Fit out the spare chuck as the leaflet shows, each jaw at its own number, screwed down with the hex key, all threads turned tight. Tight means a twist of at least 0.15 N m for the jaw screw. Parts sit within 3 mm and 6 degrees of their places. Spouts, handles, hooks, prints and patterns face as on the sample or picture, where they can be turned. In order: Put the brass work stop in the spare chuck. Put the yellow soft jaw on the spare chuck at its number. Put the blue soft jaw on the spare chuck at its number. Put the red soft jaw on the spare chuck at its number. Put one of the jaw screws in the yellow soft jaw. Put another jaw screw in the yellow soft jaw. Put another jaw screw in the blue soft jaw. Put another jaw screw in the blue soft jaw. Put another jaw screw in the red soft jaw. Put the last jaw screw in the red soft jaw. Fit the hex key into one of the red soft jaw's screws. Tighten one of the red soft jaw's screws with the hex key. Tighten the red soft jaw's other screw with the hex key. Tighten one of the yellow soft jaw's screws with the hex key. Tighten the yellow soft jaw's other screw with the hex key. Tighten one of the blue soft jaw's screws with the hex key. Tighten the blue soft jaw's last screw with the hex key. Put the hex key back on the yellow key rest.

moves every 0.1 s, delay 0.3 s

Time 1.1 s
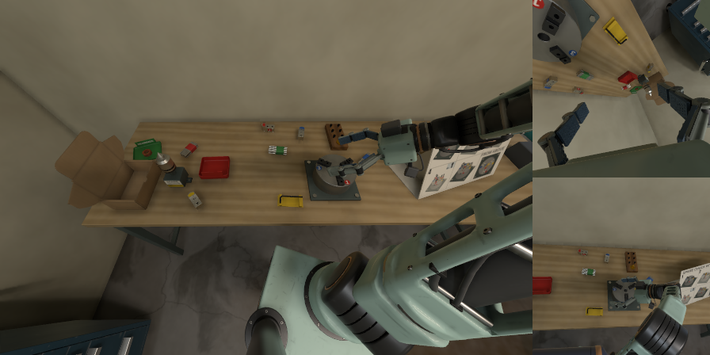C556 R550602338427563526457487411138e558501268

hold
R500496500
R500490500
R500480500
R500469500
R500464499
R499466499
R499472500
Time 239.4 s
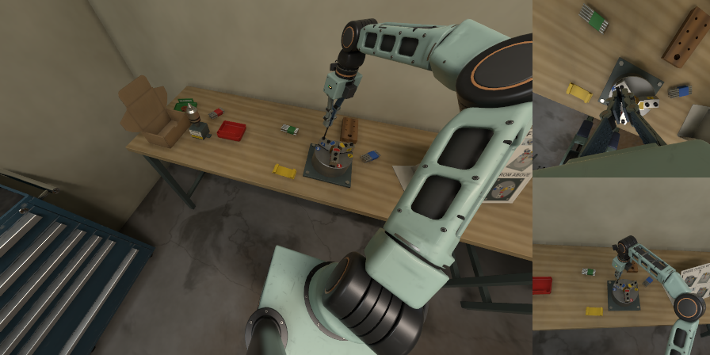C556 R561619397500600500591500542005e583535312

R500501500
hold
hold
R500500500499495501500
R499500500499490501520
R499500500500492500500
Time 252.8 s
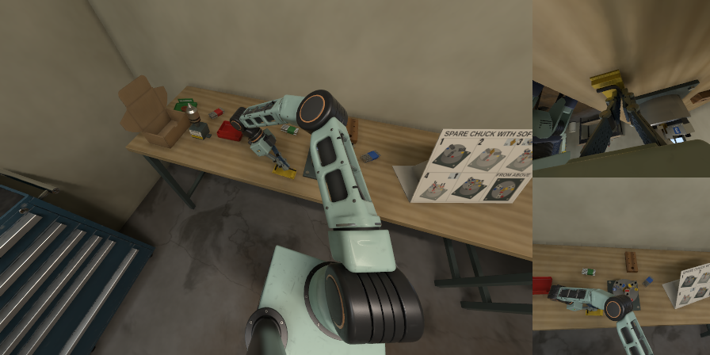C556 R521664374564573477534500594006e533569339

hold
hold
hold
hold
R499498501
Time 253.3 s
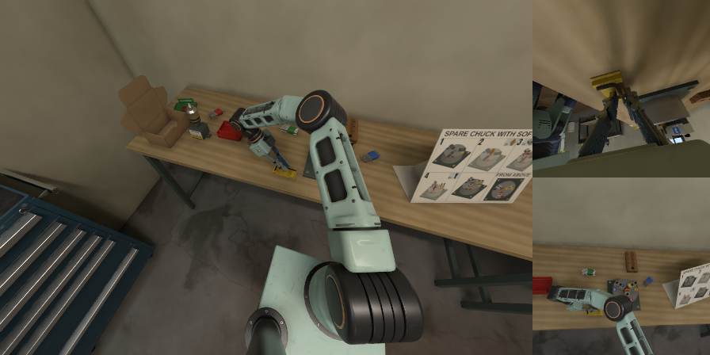C556 R521664374564573477533500594023e533569339

R497495501
R494491502
R492486502
R490480503
R489475504500500501536
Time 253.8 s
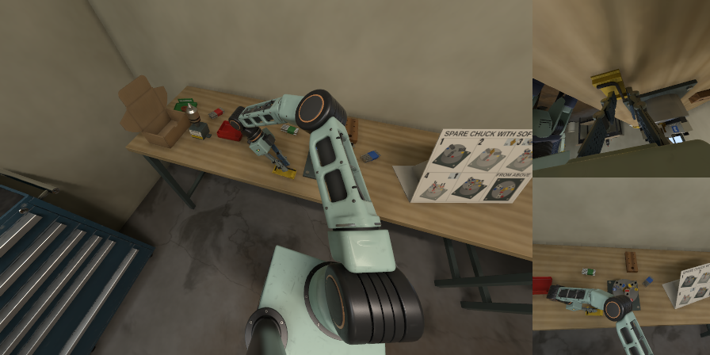C556 R520662374564573477533500594024e533568339

R489471501501500503500
R491468496502500505500
R496467489503500509500e524466490
R499469483504501512500e536460485
R502472480504501513500e538459481
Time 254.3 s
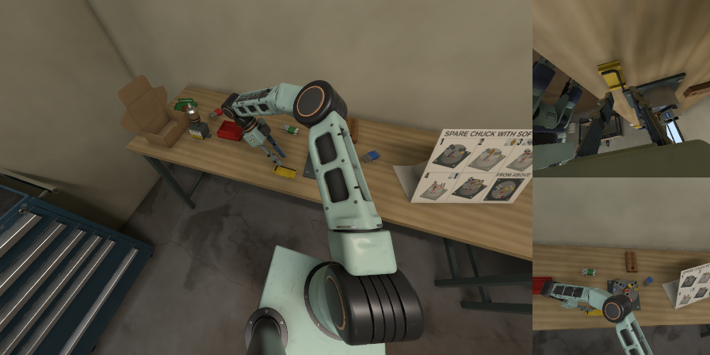C556 R514650375562575478533500594043e530562337

R502475480504500513500e536462479
R502483486503500509500
R501490492502501506500
R500496496
hold
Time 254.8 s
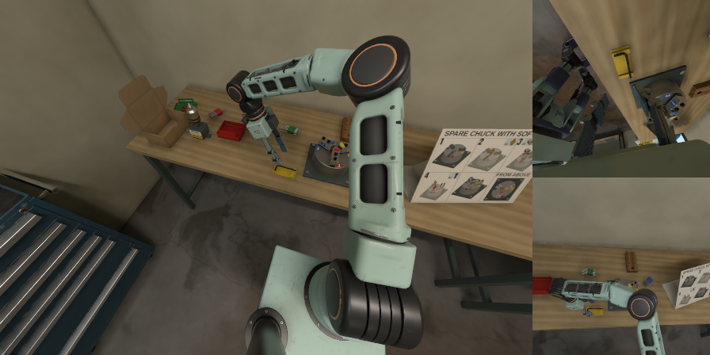C556 R514634366545588485533499594060e547541329

R500500500499500500500
hold
hold
hold
hold
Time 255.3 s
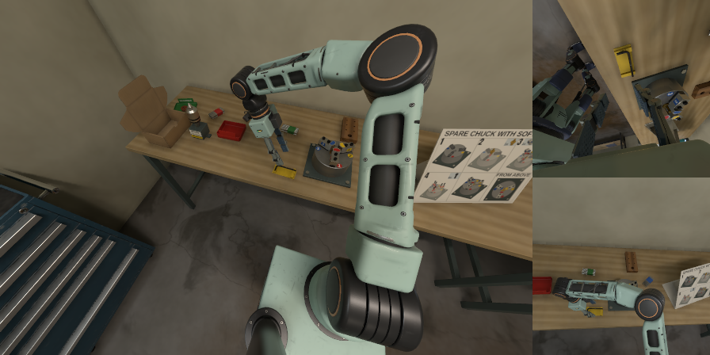C556 R514632365541590485534500594060e551537325

hold
hold
hold
hold
hold
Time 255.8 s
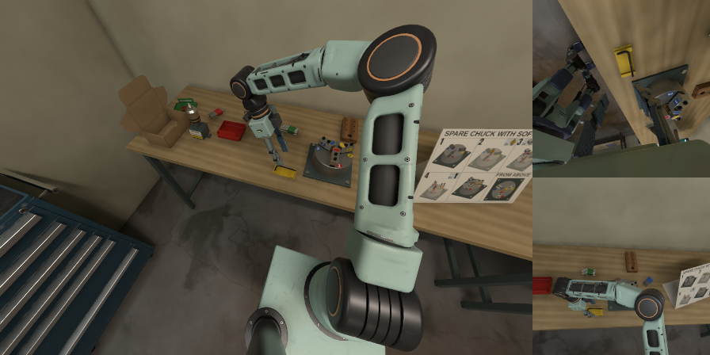C556 R514632365541590485534500594060e551537325

hold
hold
hold
hold
hold
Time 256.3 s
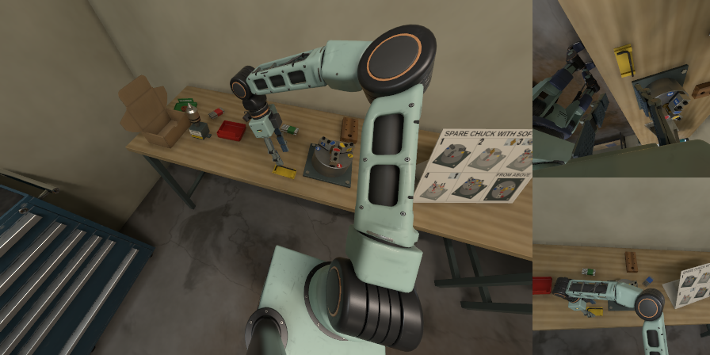C556 R514632365541590485534500594060e551537325

done
